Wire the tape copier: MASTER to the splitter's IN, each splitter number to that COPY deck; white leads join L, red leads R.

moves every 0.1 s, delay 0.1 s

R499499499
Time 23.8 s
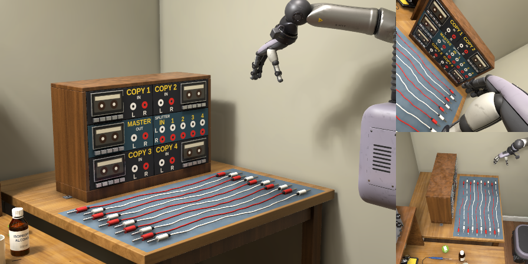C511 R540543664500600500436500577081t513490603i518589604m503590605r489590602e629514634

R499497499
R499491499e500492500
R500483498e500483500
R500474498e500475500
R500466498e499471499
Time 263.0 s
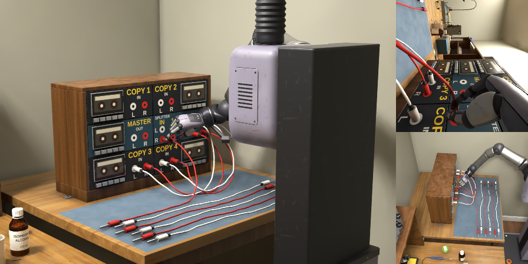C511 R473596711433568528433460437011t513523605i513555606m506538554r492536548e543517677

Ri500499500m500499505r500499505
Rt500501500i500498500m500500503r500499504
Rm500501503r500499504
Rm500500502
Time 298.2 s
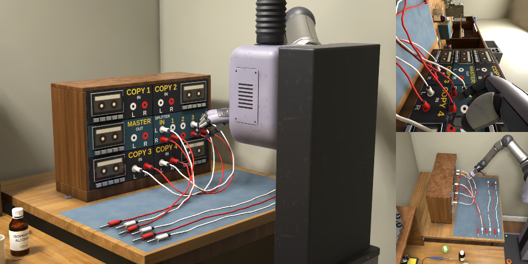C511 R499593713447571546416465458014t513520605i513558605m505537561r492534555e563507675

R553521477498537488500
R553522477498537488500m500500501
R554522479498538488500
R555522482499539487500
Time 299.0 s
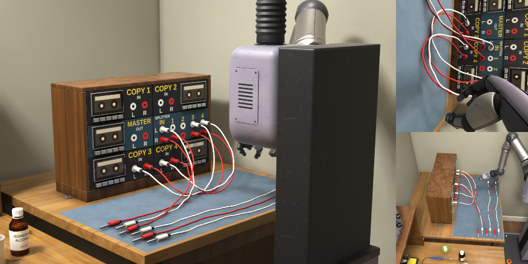C511 R535607702514578561408488537014t513520605i513558605m506536562r492534555e571502671

R552528488500535488500e500529514
R547534491500530490500
R535536497500521493500
R522533501
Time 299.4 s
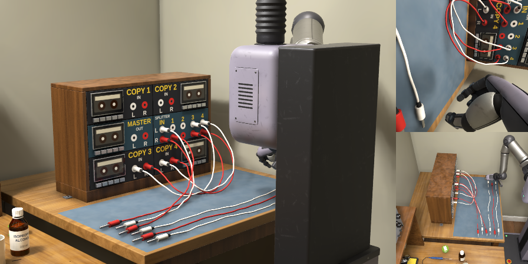C511 R552616698545574550427498568014t513520605i513558605m506536562r492534555e569510675

R511522502
hold
hold
hold
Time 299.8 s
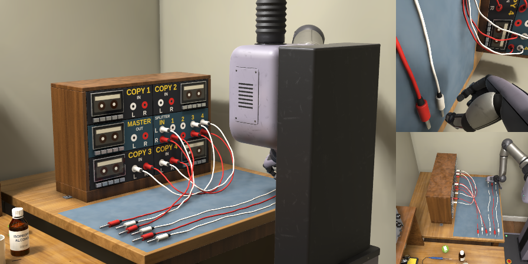C511 R557623698550573547431500573014t513520605i513558605m506536562r492534555e570519678

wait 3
R498499500
R498500500
hold
R499500500
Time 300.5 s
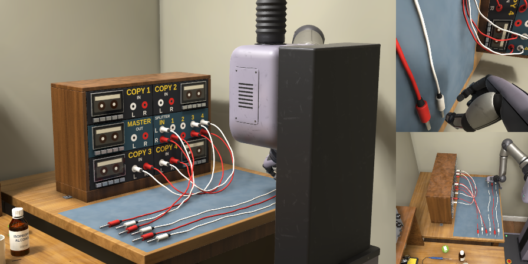C511 R556623699549573547431500573014t513520605i513558605m506536562r492534555e570519678

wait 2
R499508500500501500500
R498517500
R498523500500502500500e500526504
R499523500500501500500
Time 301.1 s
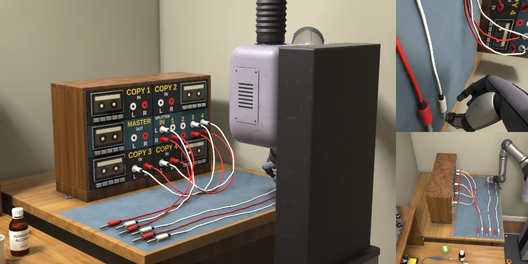C511 R556625699550573547432500573014t513520605i513558605m506536562r492534555e570522679

R499516500
R500508499
hold
hold
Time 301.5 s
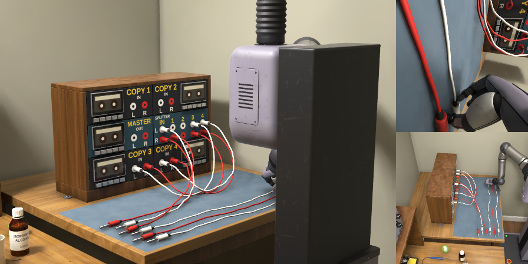C511 R556631699550573546432500574014t512520605i513558605m506537562r492534555e569528680

hold
R500493499
R500485499t502500500i500500501
R499478500
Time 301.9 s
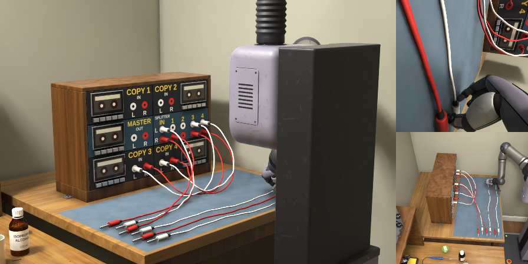C511 R556631699550573546432500574014t512521605i513558605m506537562r492534555e569528680

R499477499
R499483499t499500500
Rt499500500
Ri500499499
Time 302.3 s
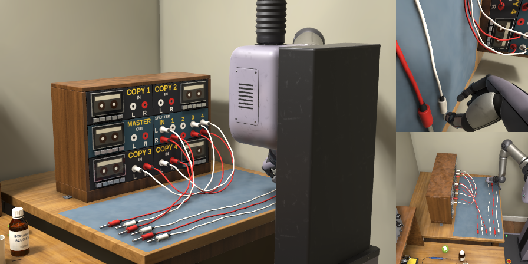C511 R556625699550573546432500574014t513521605i512558606m506537562r492534555e570521678

hold
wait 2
R501501499497494503500
R503503498494488506500
R505508498491483508500e518491494
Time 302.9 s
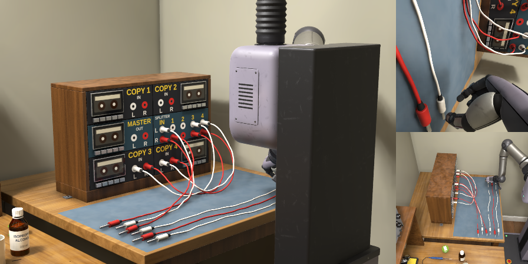C511 R556624699549574546431500573014t512521605i513557605m506537562r492534555e571520678

R505512498490482508500e520497494
R504516498492487506500
R503516499
R502512500498497501500
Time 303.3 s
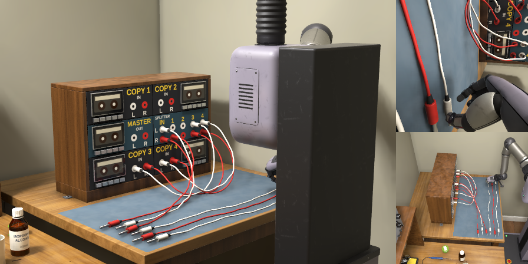C511 R557628699534582546420500559014t512521605i513557605m506537562r492534555e576518676

hold
R500502500
hold
hold
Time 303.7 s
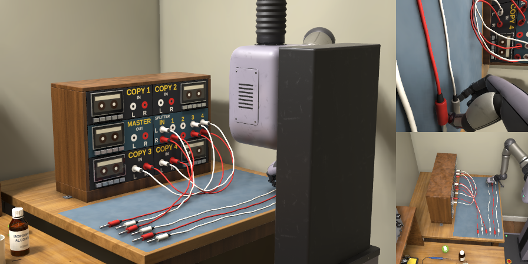C511 R557631699532583546418500557014t512521605i513557605m506537562r492534555e577521677

hold
Rt501500500
R500500499
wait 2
R500500499t501505500i500496500
hold
Ri500496500
Rt501505500i501495500
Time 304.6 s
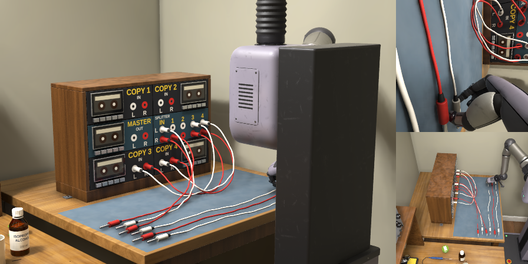C511 R558631699532583546418500557009t512524605i513555605m506537562r492534555e578521677

Rt501505500
Rt501505500i501495500
Rt500506500i500494500
Rt501505499i501495499
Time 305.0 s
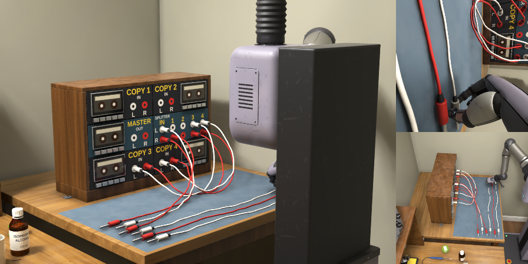C511 R557631699532583546418500557004t512528605i513553606m506537562r492534555e578521677

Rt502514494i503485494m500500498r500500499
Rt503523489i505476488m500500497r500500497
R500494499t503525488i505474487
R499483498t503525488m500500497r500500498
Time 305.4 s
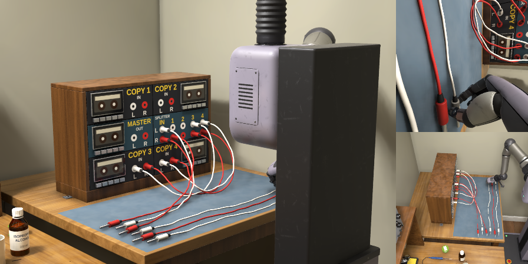C511 R557631699532583546418500557001t513530604i513550605m506537560r492534553e578521677

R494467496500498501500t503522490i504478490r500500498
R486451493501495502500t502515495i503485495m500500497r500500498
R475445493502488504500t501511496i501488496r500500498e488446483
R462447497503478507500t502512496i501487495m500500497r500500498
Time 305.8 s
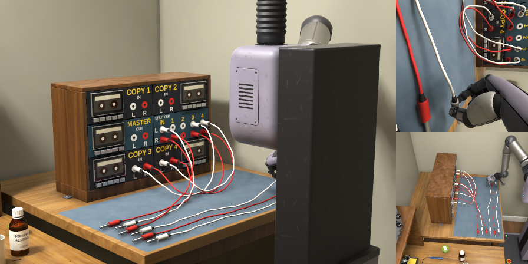C511 R555621698529583547416499555001t512530604i514551606m506537557r492534551e575513675

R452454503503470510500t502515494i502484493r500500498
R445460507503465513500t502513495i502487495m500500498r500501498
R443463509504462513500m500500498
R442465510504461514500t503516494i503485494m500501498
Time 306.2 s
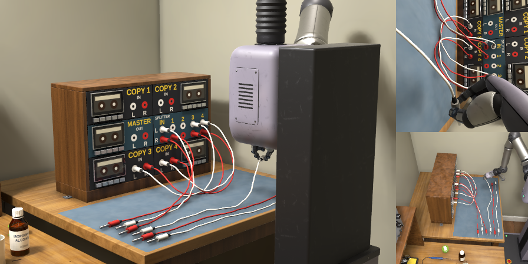C511 R539606699504583555404487526002t512529604i513550605m506537554r492534548e573499669

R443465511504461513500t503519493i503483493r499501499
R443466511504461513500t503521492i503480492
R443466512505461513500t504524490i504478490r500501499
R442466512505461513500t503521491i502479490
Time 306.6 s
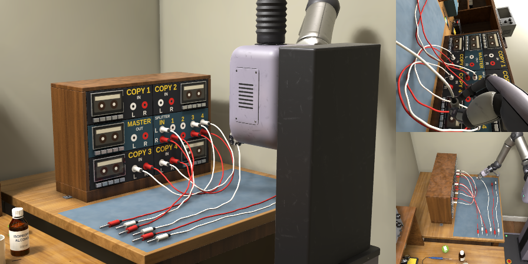C511 R520595703468579553405473484001t512530604i517550605m506538553r491535547e577497667

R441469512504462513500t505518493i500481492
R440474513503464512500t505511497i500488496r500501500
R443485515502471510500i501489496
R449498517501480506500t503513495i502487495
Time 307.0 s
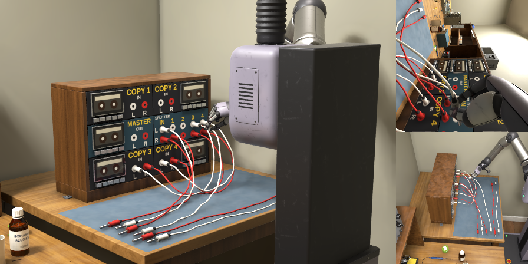C511 R500585707439570537424462447002t513529604i513551605m506538553r492536547e569500671

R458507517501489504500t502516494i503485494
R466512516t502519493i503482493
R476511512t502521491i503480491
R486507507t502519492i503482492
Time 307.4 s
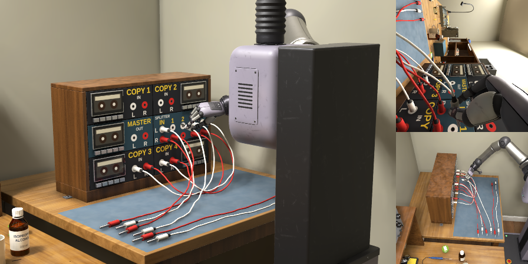C511 R487587713432567529434460437002t514530604i513550605m506538553r492537547e557508676

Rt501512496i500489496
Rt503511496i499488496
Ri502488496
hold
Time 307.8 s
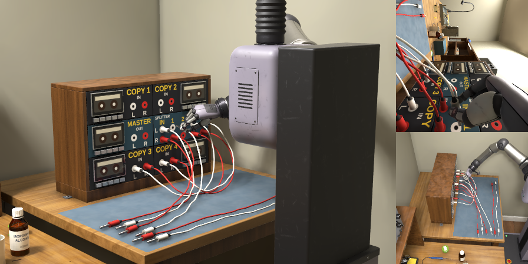C511 R484589714431567529434459437002t513530604i513551605m506538553r492537547e554511677

hold
hold
R500498500500498495500
R499498501501495490500
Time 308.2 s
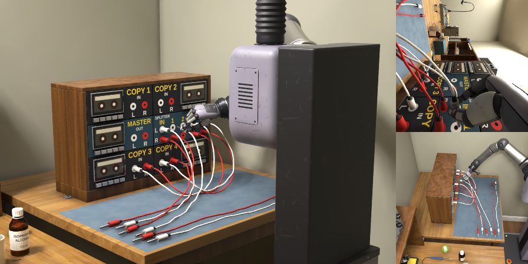C511 R484589714431567529434460437002t514530604i513551605m506538553r492537547e554511677

R498497502502492485500
R496497503502490482500
R496497504502491482500
R496497504502492485500
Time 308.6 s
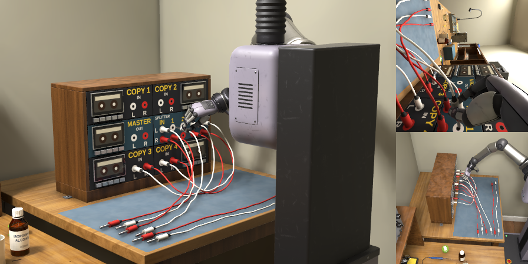C511 R484588715440576525434471431002t514530604i513551605m506538553r492537547e548509675

R497498502501495490500
Rt500512496
hold
hold
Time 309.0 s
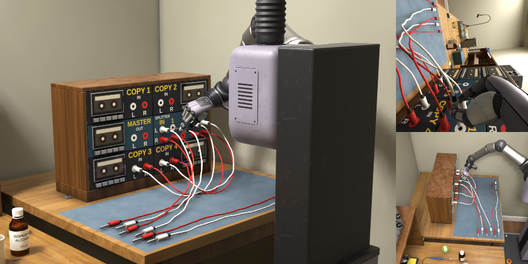C511 R483588716448582522435479427002t513530604i513551605m506538553r492537547e541508673

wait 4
R500498498
hold
hold
hold
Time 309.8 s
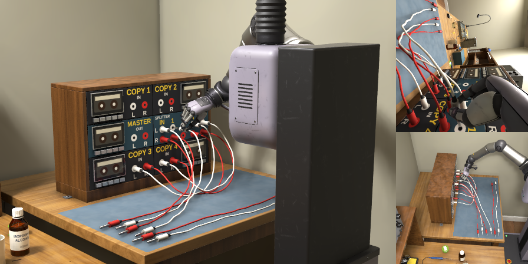C511 R483588716448582522435479427002t513530604i513551605m506538553r492537547e541508673

R496499502500501499500
R493499506
R489499509500502499500
R488498510500501499500
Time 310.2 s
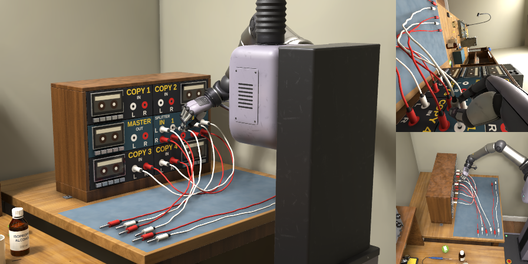C511 R482588717449583523435479427002t513530604i513551605m506538553r492537547e540508673

R488498510
R490498509
R492499507i502486495
Rt500515495i503484494
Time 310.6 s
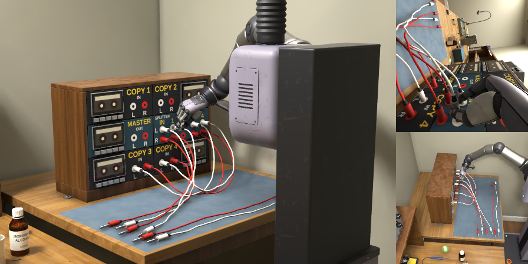C511 R479588720450583523434480428002t514530604i513551605m506538553r492537547e537511674

Rt500518493i503481492
Rt500520492i504479491
Rt501523490i505477489
Rt501525488i505475487
hold
R499499500t500513495i502487495
Rt500499500i499500500
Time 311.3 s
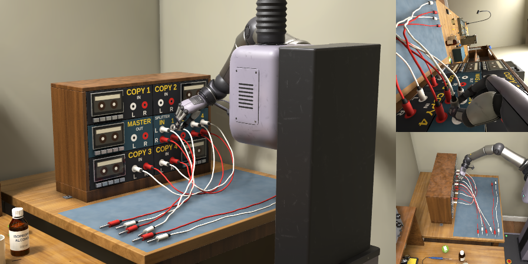C511 R479588721450583522434480428001t514530604i514550605m506538553r492537547e537513674

R500499499t500498500i500501500
R501499498t500498500i500503500
R503499496501502501500t500498500
R506500492503504503500e514488500
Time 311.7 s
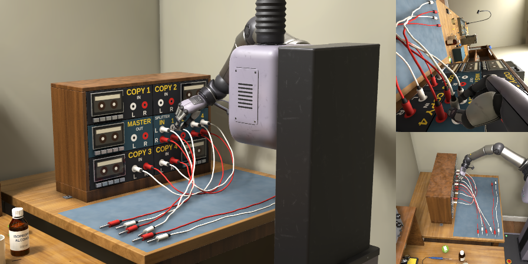C511 R478588721449583523434480428006t514527604i513553605m506538553r492537547e537512674

R508500488504506505500t500498500
R509500486505507506500t499498500m500499504r500499504
R507500487504506505500m500498506r500497505
Rt499499500m500499504r500498505
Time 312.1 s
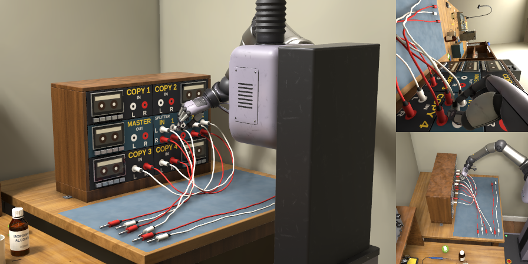C511 R481588718447579530430479431008t514525604i513554605m506537555r492536549e542508674

R502500495502502501500t499499500m500500502r500499504
Rm500500502r500500504
R500499499
hold
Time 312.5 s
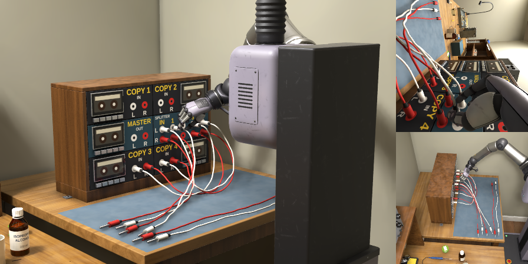C511 R482588717446578533429480433008t513524604i513554605m506536559r492534555e545506673

Rt500504500i500497500m499501504
Ri500496500
Rt500504500i500496500
Rt499504500i500495500
Rt499504500i500495500
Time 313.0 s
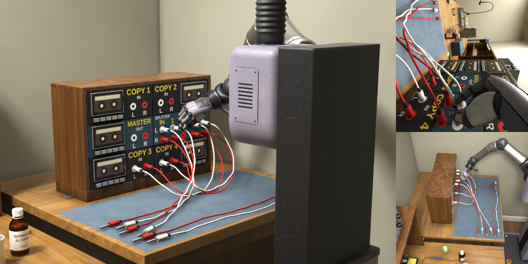C511 R482588717447578533429480433003t513528604i513551605m505537563r492534555e545506673

Rt500504500i501495500
Rt501500500
Rt501506498i501493497m500500499r500500499
Rt501514495i502487494m500500497r500500497
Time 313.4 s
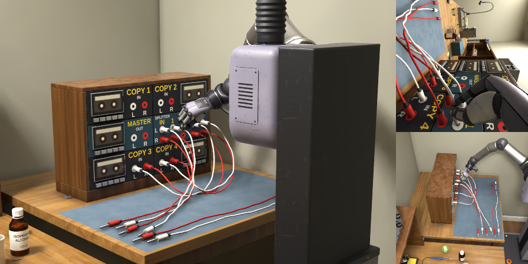C511 R482588717447578533429480433000t513530605i514547606m505537563r492534555e545506673

Rt502519492i503483492
R499499499i504482492m500500497r500500498
R496499503i503483492m500500497r500500498
R492499507t502518493r500500498
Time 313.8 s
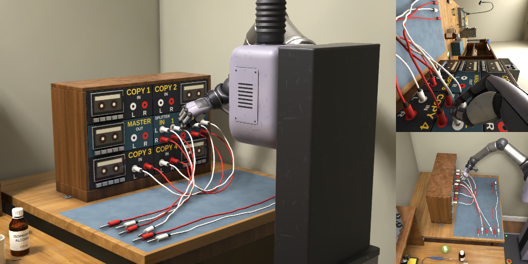C511 R482588717447578533429480433000t513532604i514546605m505537560r492534553e545506673

R488499511m500500497r500500498
R485499514
R486500513m501500498r500500498
Rm501500498
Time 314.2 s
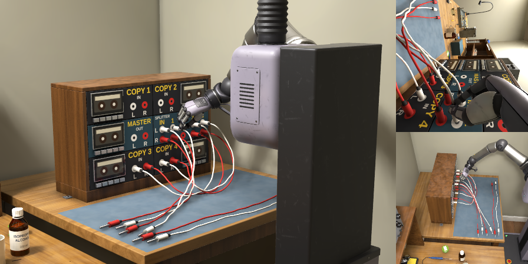C511 R480588718447578532429479433000t516531604i515546605m505537556r492534550e542508674

hold
Rm500500498r500501498
hold
hold
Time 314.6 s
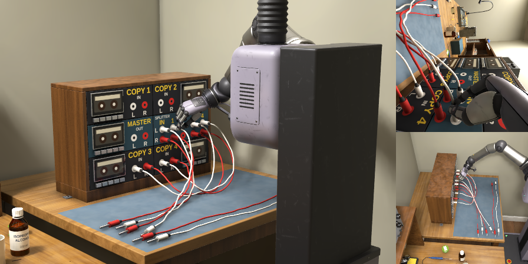C511 R479588720447578532429479432000t516531604i515545605m506537554r492535548e541509674

R497501502t498516494i501485493
R499501499t498505497i500495497m500500503r500499503
R500501498t497494500i498507500m500500505r500499504
R501500497t496490500i496512500m500500505r500498506
R507491494t496489501i497513501m500500505r500499505
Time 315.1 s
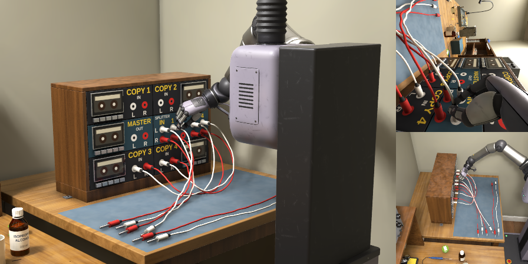C511 R479588720447578533429480433000t515530604i516547605m506537556r492534550e542508674

R515483489500501500500i498508500m500500505r500500504
R529482482501508499500t500497500i499502500e530467489
R542488477501517498500e544462485
R551501474502527496500t501501500e558467485
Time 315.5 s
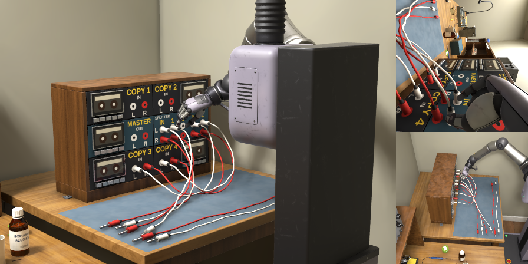C511 R482585718447578534428480434016t512520605i513559605m506537562r492534555e545503672

R554513473502533495500t500501500e568480487
R552522474502535494500e569495491
R547525473500533494500e550499492
R545527473500532494500e508491492
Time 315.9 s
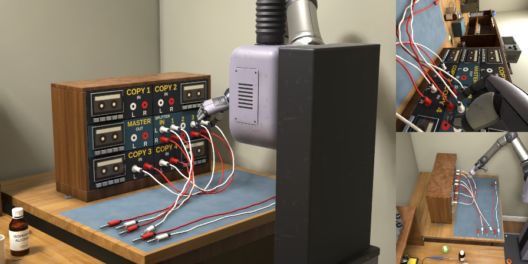C511 R499587711464578551409484461014t513521604i513558605m506537563r492534555e565495668

R547528474500534494500e474485493
R551528477502538493500e458488497
R556529479503540492500e459499503
R559529480504541492500e467511510
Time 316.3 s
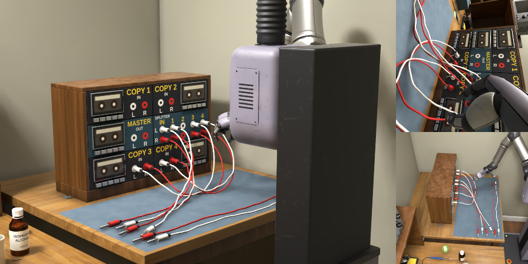C511 R515595703488580559401489496014t513521604i513558605m506537563r492534555e564492666

R560530479504541492500e475522516
R558530479503541492500e484530519
R558530478503541492500e492538522
R556532479503538493500e501544523
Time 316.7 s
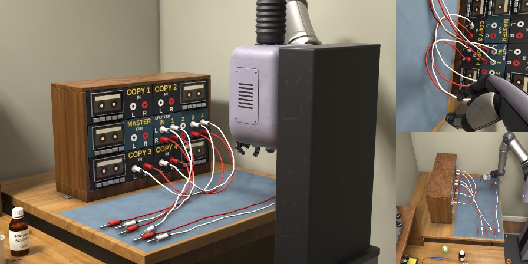C511 R534605697521578559408496539014t513521604i513558605m506537563r492534555e555497670

R553536480502531494500e507552522
R546537482502522496500
R536534486
R524526490
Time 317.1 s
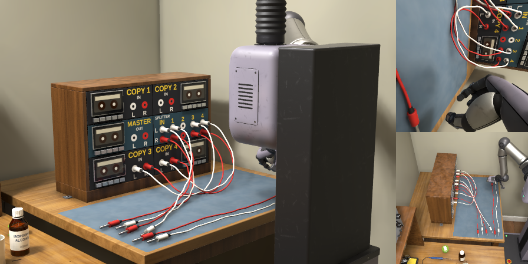C511 R552616690547574549428500569014t513521604i513558605m506537563r492534555e556512677

R512516494
hold
hold
hold
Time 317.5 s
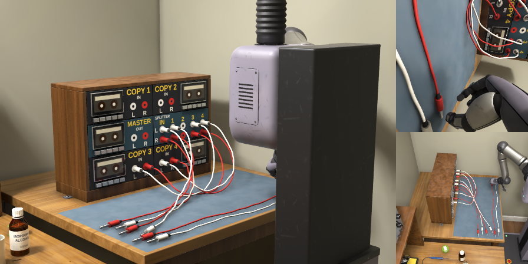C511 R558623688549573547431500573014t513521604i513558605m506537563r492534555e558521679

hold
hold
hold
R499499500
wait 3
R500506500500501499500
R500513500
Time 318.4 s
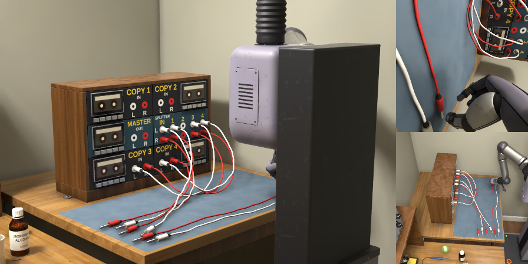C511 R558623688549573547431500572014t513521604i513558605m506537563r492534555e558521679

R500518500
R500519500500501500500
R500517500
R500515500
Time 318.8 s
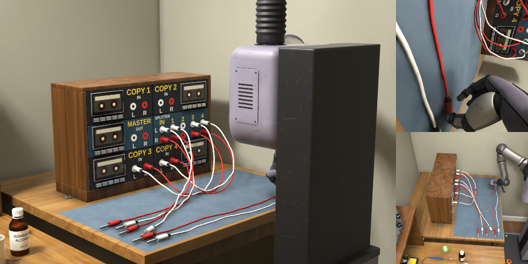C511 R558628688550573546432500573014t513521604i513558605m506537563r492534555e558526680

hold
R499505499
hold
hold
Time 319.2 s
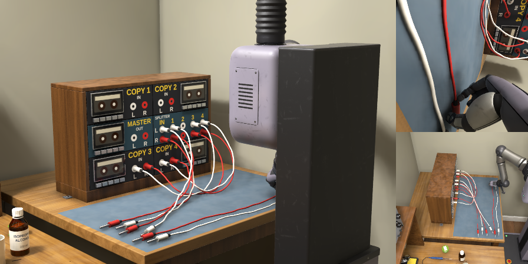C511 R558631688550573546432500573014t512521604i512558605m506537563r492534555e557530681

Rt501500500
Ri501499500
Rt501505500i500495500
hold
Rt501505500i501495500
Rt501504500i501493500
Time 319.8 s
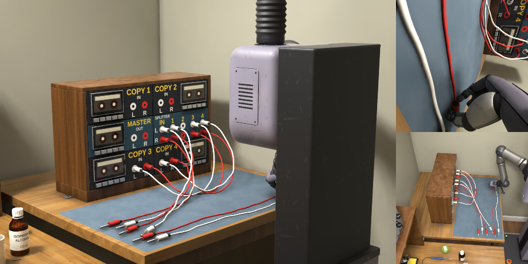C511 R558631688550573547432500573010t512524604i512557606m506537563r492534555e557530681

Rt501504500
Rt501504500i501492499
Rt500504500i501490499
Rt500505500
